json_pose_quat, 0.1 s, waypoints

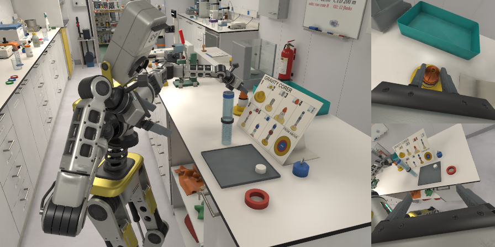R 254 -208 365, 50 62 -61, 63 -74 -24, 110. L 426 712 133, 58 49 -64, 65 -76 0, 36. Base. Camera 527 -918 726, -24 86 -45, 97 25 -2
{"right": {"position": [0.254, -0.208, 0.365], "rotation": [0.249, -0.859, -0.259, -0.364], "gripper": 0.110}, "left": {"position": [0.426, 0.712, 0.133], "rotation": [0.146, -0.852, -0.311, -0.396], "gripper": 0.036}, "base": [0.000, 0.000, 0.000]}

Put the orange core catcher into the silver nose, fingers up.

{"right": {"position": [0.254, -0.208, 0.366]}, "left": {"position": [0.427, 0.713, 0.134], "rotation": [0.145, -0.853, -0.306, -0.397], "gripper": 0.032}}
